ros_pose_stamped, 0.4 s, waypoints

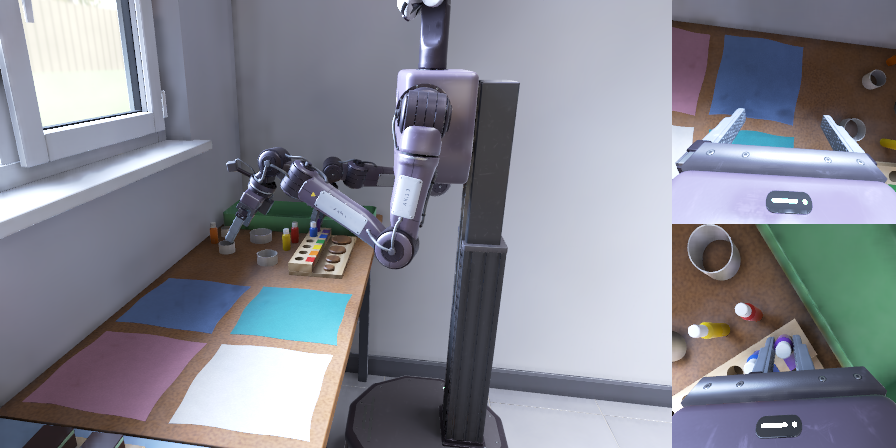R 401 -242 71, 30 -17 -94, -48 -87 0, 25. L 528 171 185, 50 -1 -87, 0 -100 1, 110. Base. Camera 109 1301 606, 14 -94 -33, -99 -15 1
right_pose: {position: {x: 0.4012, y: -0.2421, z: 0.0714}, orientation: {x: 0.953, y: -0.246, z: 0.169, w: 0.045}}
right_gripper: {position: 0.0248}
left_pose: {position: {x: 0.5283, y: 0.1710, z: 0.1854}, orientation: {x: 0.966, y: -0.001, z: 0.257, w: 0.004}}
left_gripper: {position: 0.1100}
base: {forward: 0.0000, left: 0.0000, turn_left: 0.000}

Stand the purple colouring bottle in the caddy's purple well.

right_pose: {position: {x: 0.4010, y: -0.2422, z: 0.0620}, orientation: {x: 0.953, y: -0.246, z: 0.169, w: 0.045}}
right_gripper: {position: 0.0224}
